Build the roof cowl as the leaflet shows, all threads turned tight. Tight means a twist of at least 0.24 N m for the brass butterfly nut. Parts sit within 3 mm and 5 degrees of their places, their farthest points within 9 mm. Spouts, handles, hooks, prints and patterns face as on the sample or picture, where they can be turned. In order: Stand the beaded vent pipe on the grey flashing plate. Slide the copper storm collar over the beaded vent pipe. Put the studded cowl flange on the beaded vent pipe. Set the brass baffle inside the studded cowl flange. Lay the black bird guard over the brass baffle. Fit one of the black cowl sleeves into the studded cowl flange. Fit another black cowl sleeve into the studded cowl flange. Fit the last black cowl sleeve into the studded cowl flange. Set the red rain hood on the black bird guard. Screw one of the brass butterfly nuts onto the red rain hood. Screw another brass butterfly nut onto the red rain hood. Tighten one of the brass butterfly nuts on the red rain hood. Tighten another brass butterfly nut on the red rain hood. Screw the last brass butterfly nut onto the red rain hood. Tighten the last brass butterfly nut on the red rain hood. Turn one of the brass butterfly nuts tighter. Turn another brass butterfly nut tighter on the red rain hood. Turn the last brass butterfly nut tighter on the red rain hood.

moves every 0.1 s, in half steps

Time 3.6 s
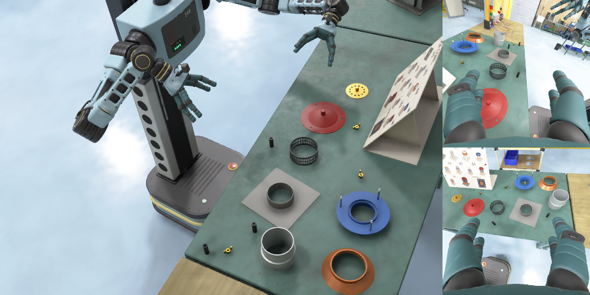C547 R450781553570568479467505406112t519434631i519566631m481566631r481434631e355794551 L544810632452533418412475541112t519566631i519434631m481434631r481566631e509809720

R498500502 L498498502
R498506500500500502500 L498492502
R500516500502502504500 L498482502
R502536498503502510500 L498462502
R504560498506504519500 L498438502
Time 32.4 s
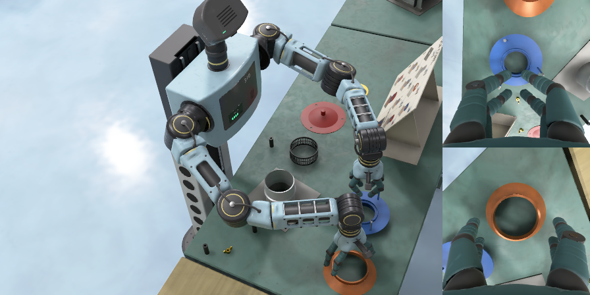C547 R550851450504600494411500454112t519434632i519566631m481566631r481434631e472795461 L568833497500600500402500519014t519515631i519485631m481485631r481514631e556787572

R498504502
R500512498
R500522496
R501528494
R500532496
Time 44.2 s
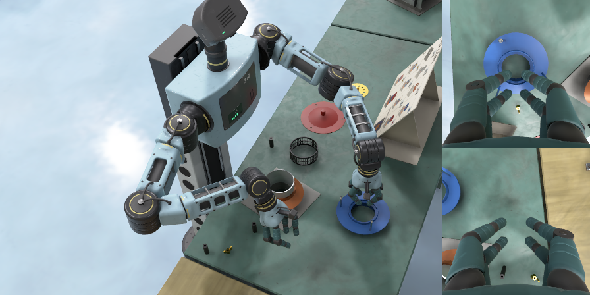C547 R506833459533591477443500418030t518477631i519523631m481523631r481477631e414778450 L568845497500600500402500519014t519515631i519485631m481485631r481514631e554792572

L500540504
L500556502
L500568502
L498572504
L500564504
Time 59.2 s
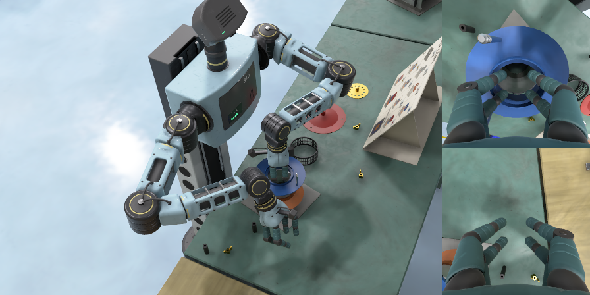C547 R506833459533591477443500418030t518477631i519523631m481523631r481477631e414778450 L504837519500600501502499600032t519526630i519477629m481478629r481525630e557789574

L496504504
L500504504
hold
L500504504
L500506502
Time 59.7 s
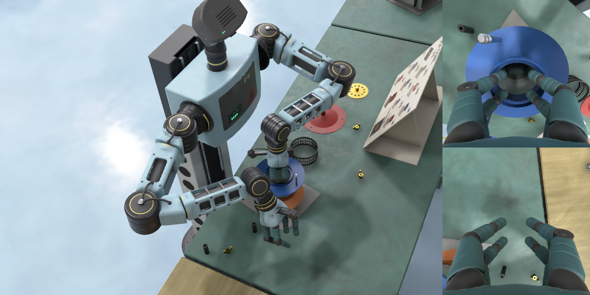C547 R506833459533591477443500418030t518477631i519523631m481523631r481477631e414778450 L504838520500600501502499600032t519526630i519477629m481478629r481525630e557790574

L500512502
L500520502
L500528502
L500530504
L500528504
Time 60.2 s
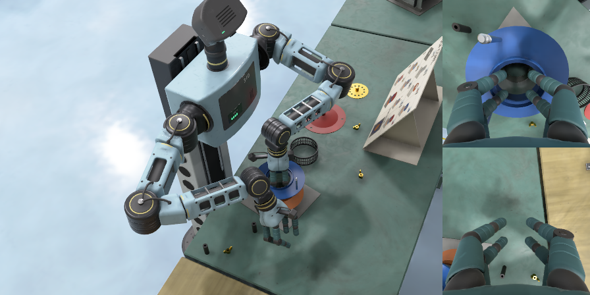C547 R506833459533591477443500418030t518477631i519523631m481523631r481477631e414778450 L504842520500600500501500600032t519526630i519477629m481478629r481525630e557791575

L500526504
L500522502
L500518504
L500518504
hold
hold
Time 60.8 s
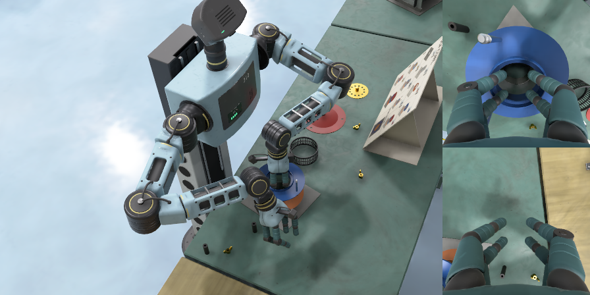C547 R506833459533591477443500418030t518477631i519523631m481523631r481477631e415778450 L504844519500600500501500600032t519526630i519478629m481478629r481525630e556792575

L500516504
L500512504
L500508504
L500504504
hold
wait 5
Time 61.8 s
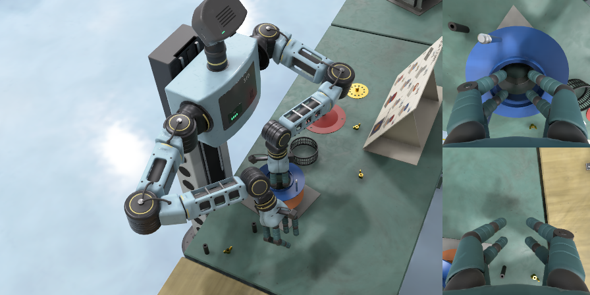C547 R506833459533591477443500418030t518477631i519523631m481523631r481477631e414778450 L504844519500600500501500600032t519526630i519478629m481478629r481525630e557792575

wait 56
Lt505539497
hold
hold
hold
hold
hold
hold
hold
hold
hold
hold
hold
hold
hold
Lt504539497
hold
hold
hold
hold
hold
hold
hold
hold
hold
hold
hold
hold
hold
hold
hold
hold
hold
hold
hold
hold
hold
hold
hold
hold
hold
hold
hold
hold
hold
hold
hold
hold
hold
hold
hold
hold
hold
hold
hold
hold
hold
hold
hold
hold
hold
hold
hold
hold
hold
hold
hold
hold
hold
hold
R499500494 Lt501499503i500489504m500489504r500504504
R496500479 Lt500493501i500498502m500498502r500495502
R492500457 L500504502i500501502m500501502r500493502
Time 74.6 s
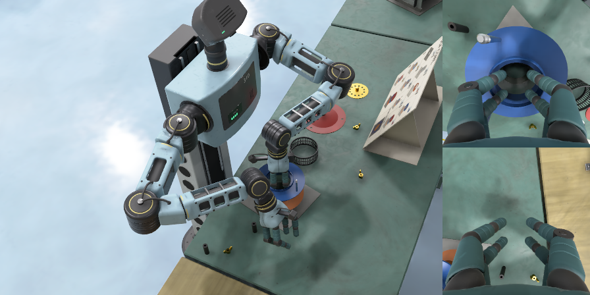C547 R506834458533591477443500418030t518477631i519523631m481523631r481477631e414778450 L504844520500600501501499600031t519523632i519476631m481477631r481523631e557792575

R490500437 L500504500t500493499i500504500m500504500r500495500
R488500420 L500490500i500505500m500504500r500496499
R486498416 L500474502i500505500m500504500
R487496428 L500448504t500489496i500517494m500516494r500482493
R490496445 L503424506498498500500t500485493i500523490m500522490r500475489
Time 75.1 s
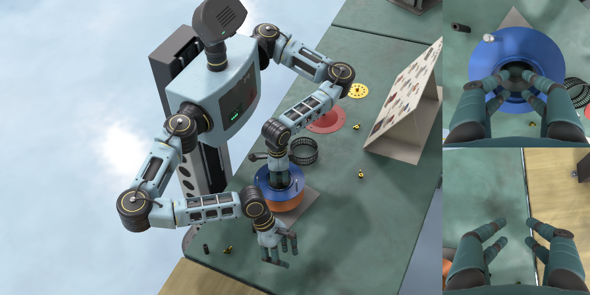C547 R503834442533591477443500418030t518477631i519523631m481523631r481477631e409777452 L504841519500600501502499600013t519514630i519485630m481485630r481514630e557791575

R493498469 L517412516500490502500t500492496i500513494m500513494r500485494
L532412525500484502500t500508502i500493502m500494502r500507502e526448525
L553426537500474504500t500515504i500483505m500485504r500518504e537454550
L569442549499466506500t500514503i500483504m500485504r500518504e543468573
L583458557499458508500i500488503e545486593
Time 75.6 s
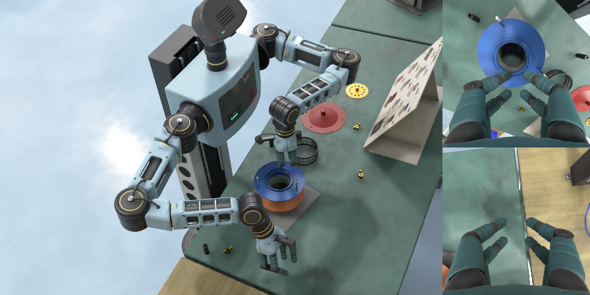C547 R503834437533591477443500418030t518477631i519523631m481523631r481477631e408776452 L512824525498600499488500599021t519520630i519482630m481482630r481517630e563782582

L590468561499454508500
L592474564499452508500
R500498502 L592476564499452506500i500499500
L592478564499454506500
L592478564497454506500
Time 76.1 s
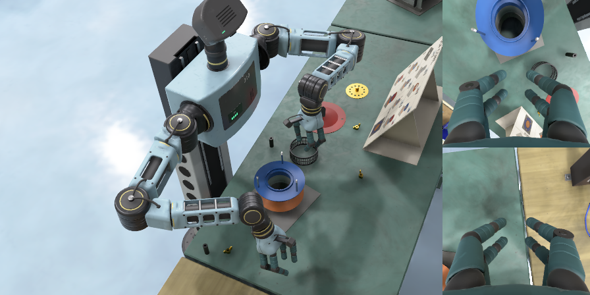C547 R503834437534591477443500418030t518477631i519523631m481523631r481477631e408776452 L531818537492600496455500590030t519523631i519477631m481477631r481523631e570781605

L592478566497454506500
L594476566497452506500
L592476566495452506500
L592476564495452506500
L590476563495454506500
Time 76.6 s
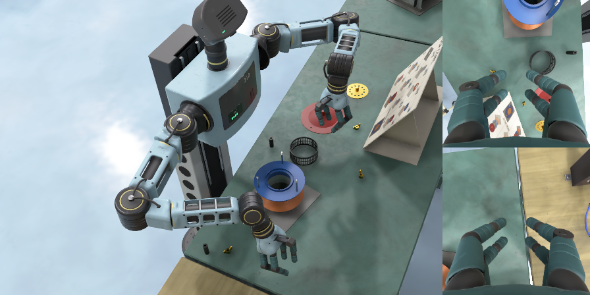C547 R503834438534591477443500418030t518477631i519523631m481523631r481477631e408777452 L551813550490599489427500569030t519523631i519477631m481477631r481523631e568780629

L590476563496454504500
L590476563494454503500
L590476563494454501500
L590476563494454501500
L590476563494454501500
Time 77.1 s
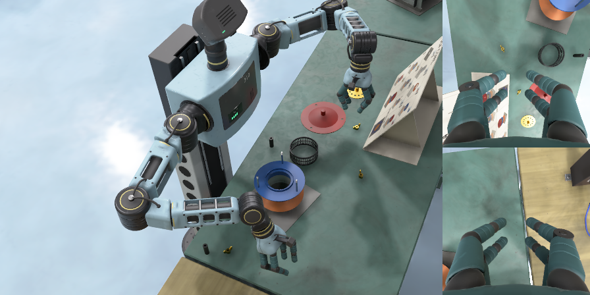C547 R503834438533591477443500418030t518477631i519523631m481523631r481477631e408777452 L571808563492598481408500540030t519523631i519477631m481477631r481523631e562777645

L588476563494454501500
L588476563494454501500
L588476563492454499500
L590476563492452499500
L590476561492452499500
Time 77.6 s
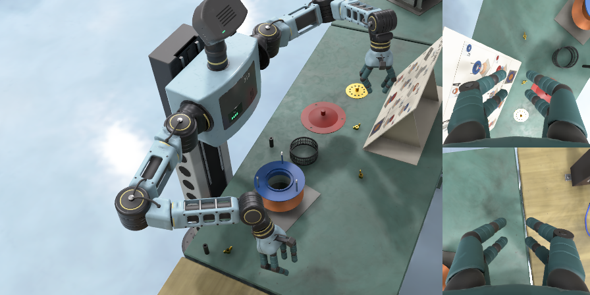C547 R503834438533591477443500418030t518477631i519523631m481523631r481477631e408777452 L591803577498596474400500507030t519523631i519477631m481477631r481523631e557776654

L588474561492452499500
L588474561492454497500
L586476561494454497500
L583478557494456495500
L575478552494460495500
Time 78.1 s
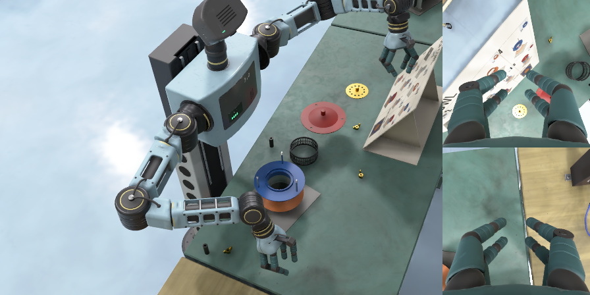C547 R503834438533591477443500418030t518477631i519523631m481523631r481477631e408777452 L610798590508595469404499473030t519523631i519477631m481477631r481523631e555775656

L562482542496468496500
L545486531496476498500
L524492517498486498500
hold
hold
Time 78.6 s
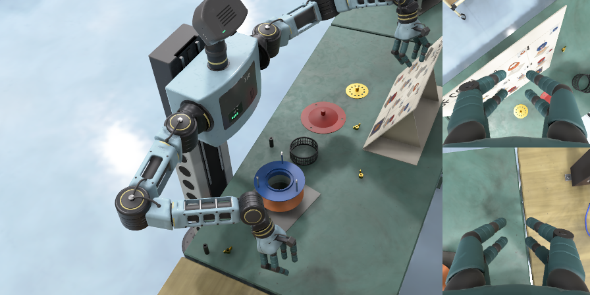C547 R503834438533591477443500418030t518477631i519523631m481523631r481477631e408777452 L620795596514594469410499457030t519523631i519477631m481477631r481523631e556774655

hold
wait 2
R498500500
L496500498
hold
hold
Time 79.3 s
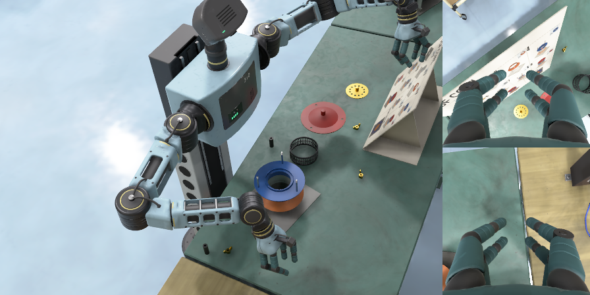C547 R503834438533591477443500418030t518477631i519523631m481523631r481477631e408777452 L619795595515594469410500457030t519523631i519477631m481477631r481523631e556774655

hold
hold
L498498502 B497501500
B488505500
B475510499
R493494507 B463514499
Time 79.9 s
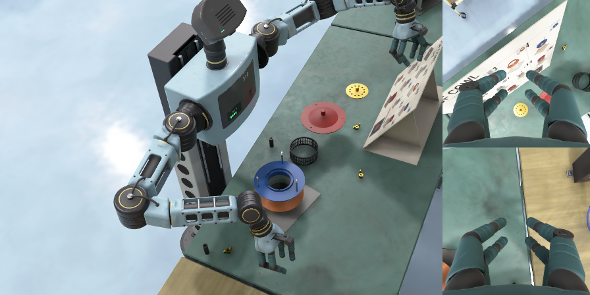C547 R500835441533592477443500418030t518477631i519523631m481523631r481477631e404776457 L617795599514594470410500457030t519523631i519477631m481477631r481523631e553774660

B453518499
B447521499
B444522499
B444522499
B447521499
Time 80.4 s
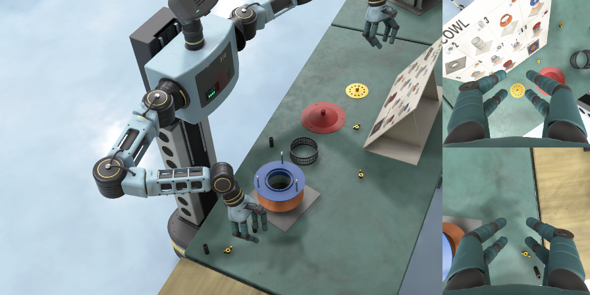C547 R482833467533591477443500418030t518477631i519523631m481523631r481477631e387777482 L599795625514594469409500457030t519523631i519477631m481477631r481523631e536774684

B453518499
B462514500
B473510500
B486505500
hold
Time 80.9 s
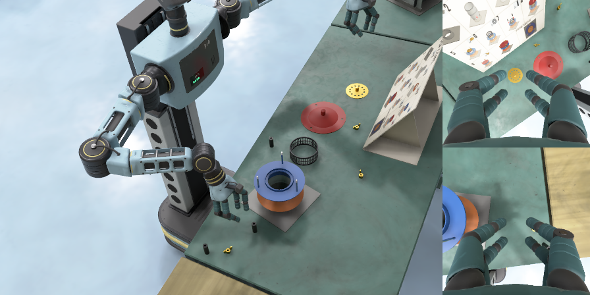C547 R470833484533591476443500418030t518477631i519523631m481523631r481477631e376777498 L587795641515594468409500458030t519523631i519477631m481477631r481523631e525774700

hold
hold
hold
hold
hold
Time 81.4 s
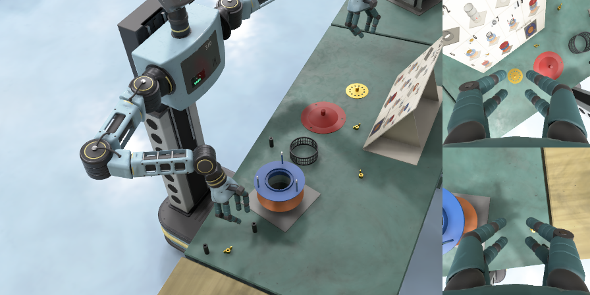C547 R471834483533591477443500418030t518477631i519523631m481523631r481477631e376777498 L588795640514594469409500458030t519523631i519477631m481477631r481523631e525774700

hold
hold
L498510500
L498524502
L498550504
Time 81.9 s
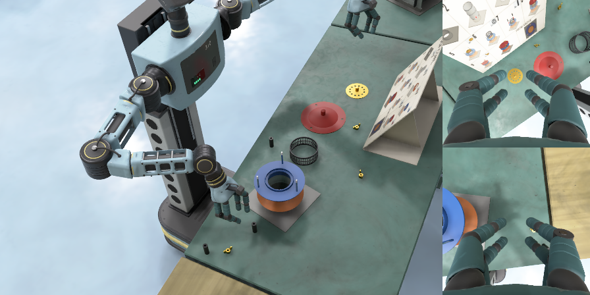C547 R471834482533591477443500418030t518477631i519523631m481523631r481477631e376777498 L588797640514594469409500458030t519523631i519477631m481477631r481523631e525775701

L500576502
L500602502
L500618500
L500628502
L500630502
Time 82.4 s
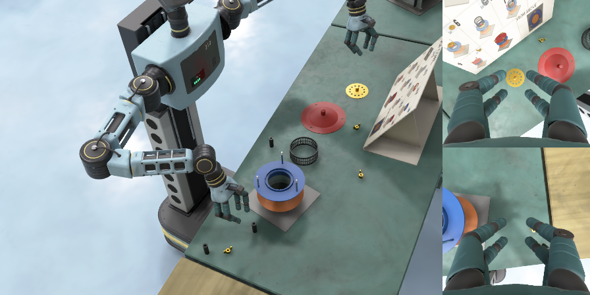C547 R471834483533591477443500418030t518477631i519523631m481523631r481477631e376777498 L589818640514594469409500458030t519523631i519477631m481477631r481523631e522777704

L500630504
L500630504500498500500
L500624502
L500614502
L500592502
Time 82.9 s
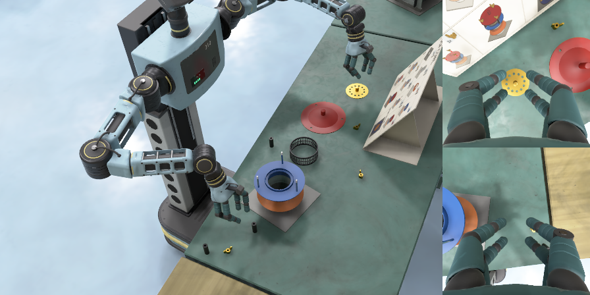C547 R471834483533591477443500418030t518477631i519523631m481523631r481477631e376777498 L589845640514594469410499457030t519523631i519477631m481477631r481523631e522782704

L500566502
L498538502
hold
hold
hold
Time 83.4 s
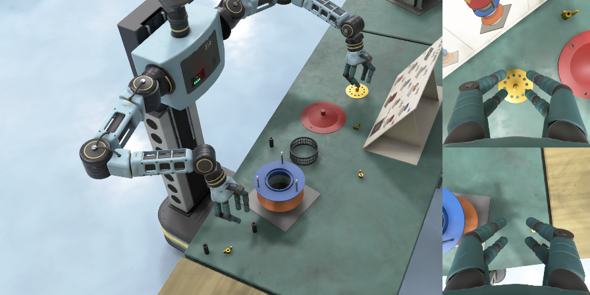C547 R471834483533591477443500418030t518477631i519523631m481523631r481477631e376777498 L589855640514594469410500457030t519523631i519477631m481477631r481523631e522784702

hold
L500504500
L498514502500500498500
L498530502
L498540502
L498542502
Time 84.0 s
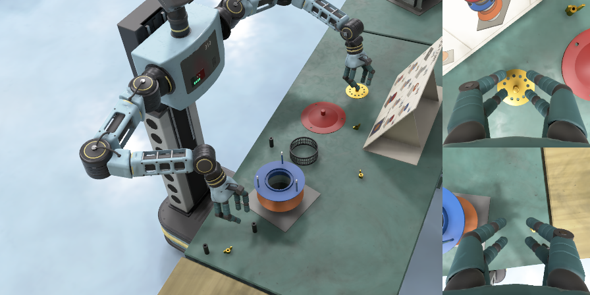C547 R471834483533591477443500418030t518477631i519523631m481523631r481477631e376777498 L589859640515594469410500457030t519523631i519477631m481477631r481523631e523785702

L496538502
L498526500
L498516500
hold
hold
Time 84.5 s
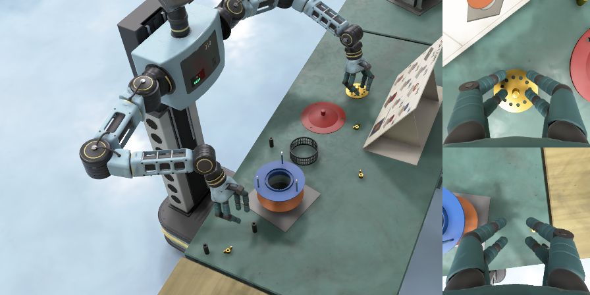C547 R471834483533591477443500418030t518477631i519523631m481523631r481477631e376777498 L589865640515594469410500457030t519523631i519477631m481477631r481523631e523787701

hold
Lt500496500i500505500m500504500r500496500
hold
Li500505500m500504500r500496500
Lt500496500i500505500m500504500r500496500
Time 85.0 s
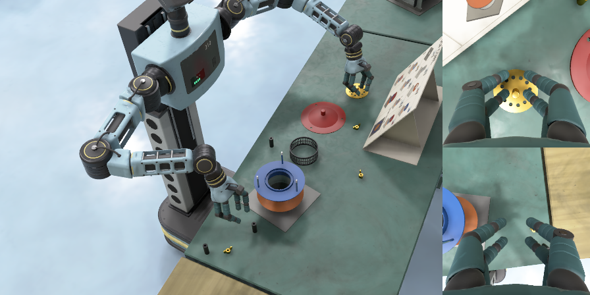C547 R471834483533591477443500418030t518477631i519523631m481523631r481477631e376777498 L589865640515594469410500457021t519519631i519482631m481481631r481519631e523787701

Li500505500m500504500r500496500
Lt500496500i500505500m500504500r500496500
Lt500496500i500505500m500504500r500496500
Li500505500m500504500r500496500
Lt500496500i500505500m500504500r500496500
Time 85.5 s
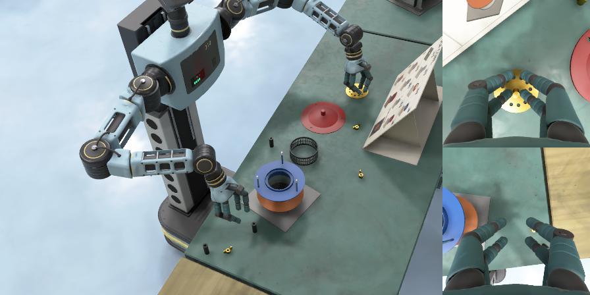C547 R471834483533591477443500418030t518477631i519523631m481523631r481477631e376777498 L589865640515594469410500457008t519513631i519489631m481486631r481514631e523787701

Lt500496500i500505500m500505500r500496500
Lt500496500i500505500m500499500r500501500
Lt500496501i500505500m500499500r500501500
Lt500496501
Lt500495500
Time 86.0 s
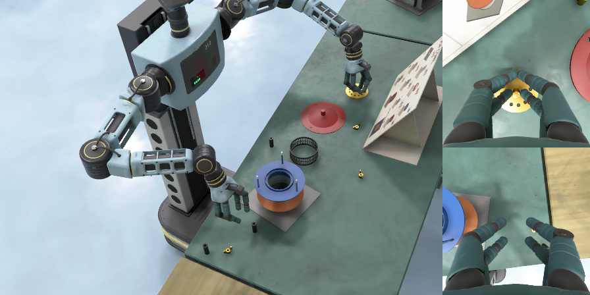C547 R471834483533591477443500418030t518477631i519523631m481523631r481477631e376777498 L589865640515594469410500457000t519507632i519494632m481486631r481515631e523787701

Lt500497498i500505498m500506498r500494498
Lt500496498i500508497m500509498r500492498
Lm500507498
Li500507497
Lm500506498
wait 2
L498488502t500497499i500506498
L496474500
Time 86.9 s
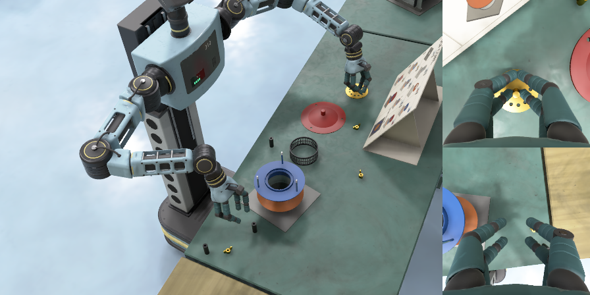C547 R471834483533591477443500418030t518477631i519523631m481523631r481477631e376777498 L589864640515594469410500457000t519507631i519495631m481487631r481513631e523787701

L493454491i500505498
L484440480t500497498i500505497
L470434459500502500500
L456436439500504500500
L444444418500506500500
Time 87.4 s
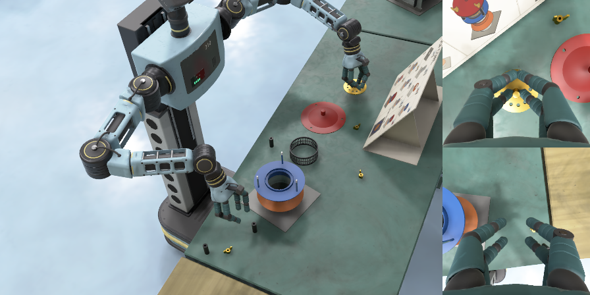C547 R471834483533591477443500418030t518477631i519523631m481523631r481477631e376777498 L585853634515594469409501458000t519508631i519495631m481487631r481513631e522784702

L435452405500508500500t500498499e516498482
L430458398500508500500i500504498
L428458396500508500500
L426460396498508500500
L426460396498508500500
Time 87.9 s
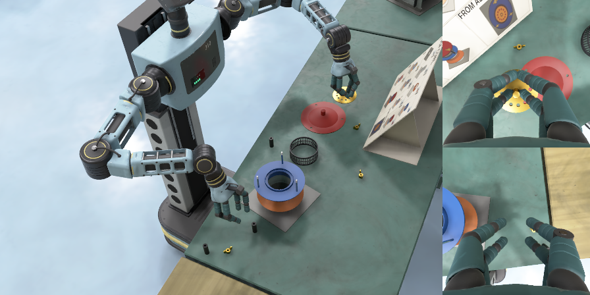C547 R471834483533591477443500418030t518477631i519523631m481523631r481477631e376777498 L571844613514594469407501463000t519508631i519495631m481487631r481513631e526785697

L426460396498508502500
L428460396
L428460398500506500500
L428460398500508500500
L426460398498508500500
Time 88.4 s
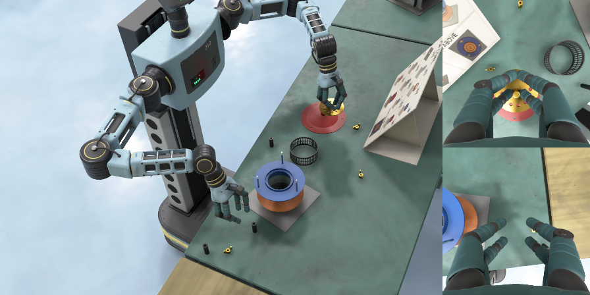C547 R471834482533591477443500418030t518477631i519523631m481523631r481477631e376777498 L556836590512594468405501467000t519508631i519495631m481487631r481513631e533788683

L428460396498508500500
L428460396498508500500t500498499
L428460398500508500500e517494391
L428460398500508500500e511490393
L426460398498508500500e503488388
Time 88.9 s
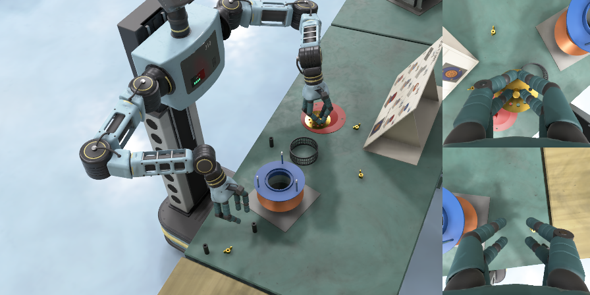C547 R471834482533591477443500418030t518477631i519523631m481523631r481477631e376776498 L541827568510594467404501473000t519508631i519495631m481487631r481513631e538789661

L426462398498508500500e497484391
L428460398498506500500e489480388
L428460398498506500500i500503498e479480385
L428460398498508500500t500498499
L428460400498508500500
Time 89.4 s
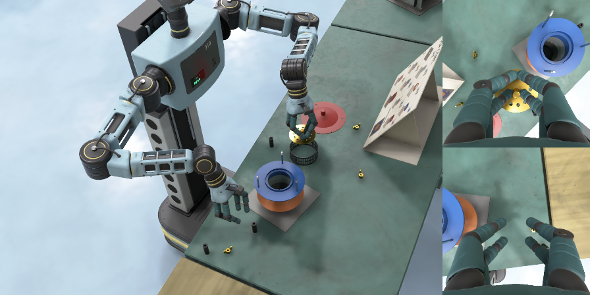C547 R471834482533591477443500418030t518477631i519523631m481523631r481477631e376776498 L525819545508594467402501478000t519508631i519495631m481487631r481513631e535785637

L428462400498508500500
L429472402498506500500
L433486407498506500500
L440514416498506500500
L449544429496506500500
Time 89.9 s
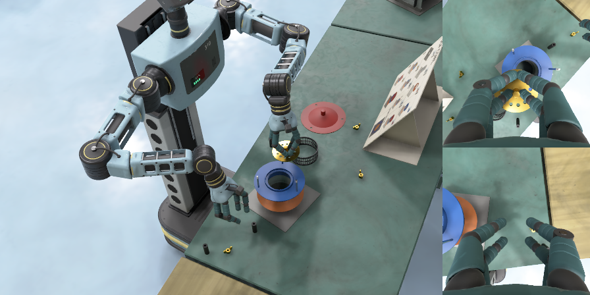C547 R470834482533591477443500418030t518477631i519523631m481523631r481477631e376776498 L511815524506594467401501483000t519508630i519495630m481487631r481513631e524780615

L463570448
L475584465
L488578483498502500500
L495564493
L498538500
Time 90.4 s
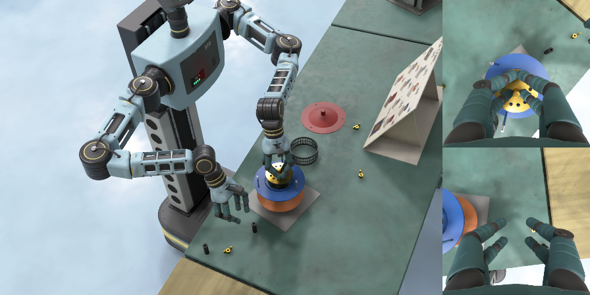C547 R471834482533591477443500418030t518477631i519523631m481523631r481477631e376776498 L505830515506594466401501485000t519508630i519495630m481487631r481513631e518785609

hold
L500504504
hold
hold
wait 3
L501496506
